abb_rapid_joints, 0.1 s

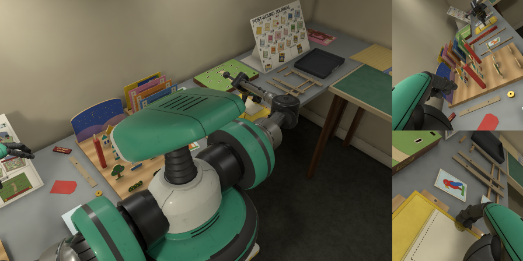R joints 47 77 -50 66 46 -71 87, 439 -712 16, 0 -1 -100, 1 -100 1, 91, tips 14 -6 124, 24 101 125, 6 100 125, -10 43 56, -22 42 51. L joints 50 51 -5 92 104 -100 -48, 485 291 260, 7 -26 -96, -23 93 -27, 96, tips 15 12 123, 21 -106 124, 4 -106 125, -13 -107 122, -28 -104 102. Torso joints 229. Base. Camera -331 274 992, 56 -47 -68, -65 -76 0
T_ROB_R: MoveAbsJ [47.3,77.0,-50.2,66.4,45.7,-70.9,87.3], vmax, fine, tool0;
T_ROB_R: g_MoveTo 91.4;
T_ROB_R: Set_thumb [14.4,-6.1,124.3];
T_ROB_R: Set_index [23.9,100.9,124.8];
T_ROB_R: Set_middle [5.9,99.6,124.9];
T_ROB_R: Set_ring [-10.4,43.3,55.6];
T_ROB_R: Set_little [-22.2,42.1,50.9];
T_ROB_L: MoveAbsJ [49.7,51.1,-4.7,92.3,104.0,-100.0,-47.6], vmax, fine, tool0;
T_ROB_L: g_MoveTo 96.0;
T_ROB_L: Set_thumb [15.0,12.0,123.1];
T_ROB_L: Set_index [21.1,-105.7,124.2];
T_ROB_L: Set_middle [4.0,-106.2,125.3];
T_ROB_L: Set_ring [-12.5,-106.9,121.5];
T_ROB_L: Set_little [-28.1,-104.4,102.2];
Set_torso [228.6];
Set_base [0.0,0.0,0.0];

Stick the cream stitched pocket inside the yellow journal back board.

T_ROB_R: MoveAbsJ [47.2,76.9,-50.2,66.4,45.6,-70.9,87.3], vmax, fine, tool0;
T_ROB_R: g_MoveTo 89.2;
T_ROB_R: Set_thumb [14.5,-5.5,124.4];
T_ROB_R: Set_index [23.9,98.9,124.8];
T_ROB_R: Set_middle [5.9,98.8,125.1];
T_ROB_R: Set_ring [-10.5,42.0,59.0];
T_ROB_R: Set_little [-21.5,40.6,54.4];
Set_base [0.2,0.0,0.0];
